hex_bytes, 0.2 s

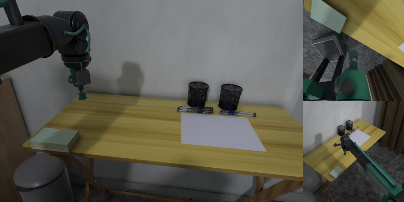R -193 241 494, 0 100 0, 79 0 61, 40. Camera 424, 1 45 89, 100 -2 0

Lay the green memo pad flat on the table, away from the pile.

98C6A08DA800800800000
